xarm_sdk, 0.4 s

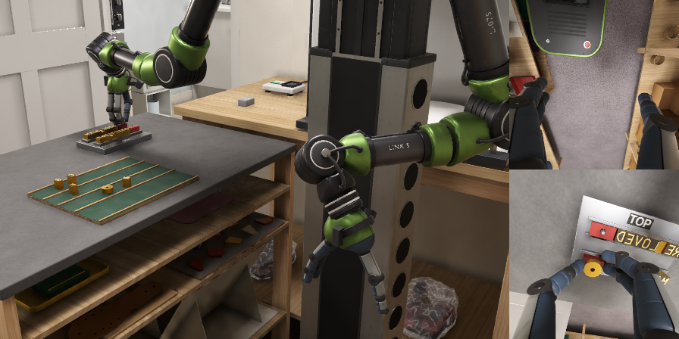R 1 -790 62, 0 1 -100, 88 47 0, 25, tips 0 -22 146, 12 19 147, -12 20 146. L 223 189 -14, 0 0 -100, 0 100 0, 126, tips 0 75 145, 12 -74 147, -12 -74 147. Base. Camera 955 643 533, -69 -63 -36, -68 74 0
right.set_servo_cartesian([0.8, -790.4, 61.6, 180.0, -0.4, 118.0])
right.set_gripper_position(166)
right.move_thumb(0.0, -22.1, 145.9)
right.move_index(11.5, 19.3, 146.8)
right.move_middle(-11.5, 20.1, 146.4)
left.set_servo_cartesian([223.3, 188.8, -14.4, -179.9, 0.1, 179.7])
left.set_gripper_position(850)
left.move_thumb(0.0, 75.2, 145.4)
left.move_index(11.5, -74.1, 146.5)
left.move_middle(-11.5, -74.1, 146.5)
base.move(0.0, 0.0, 0.0)

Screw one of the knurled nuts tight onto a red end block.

right.set_servo_cartesian([2.0, -798.5, 62.0, 180.0, -0.3, 117.6])
right.set_gripper_position(21)
right.move_thumb(0.0, -3.2, 137.6)
right.move_index(11.5, 5.4, 141.7)
right.move_middle(-11.5, 7.5, 141.6)
left.set_servo_cartesian([223.5, 189.0, -14.5, -179.9, 0.1, 179.7])
